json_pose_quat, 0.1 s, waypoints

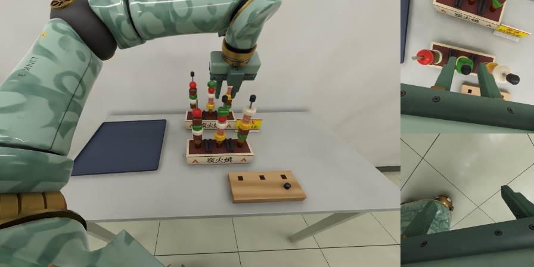R 368 -434 597, 0 0 -100, 0 -100 0, 110. L 556 167 1093, 33 22 -92, 53 -84 -1, 38. Base. Head 30 42. Camera 184 41 1276, 64 37 -67, 50 -87 0
{"right": {"position": [0.368, -0.434, 0.597], "rotation": [0.000, 1.000, 0.001, 0.000], "gripper": 0.110}, "left": {"position": [0.556, 0.167, 1.093], "rotation": [0.060, -0.941, -0.272, -0.193], "gripper": 0.038}, "base": [0.000, 0.000, 0.000], "head": [0.521, 0.732]}

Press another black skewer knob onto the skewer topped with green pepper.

{"right": {"position": [0.368, -0.434, 0.598]}, "left": {"position": [0.557, 0.167, 1.093], "rotation": [0.059, -0.941, -0.273, -0.192]}, "base": [0.000, 0.000, -0.001], "head": [0.518, 0.733]}
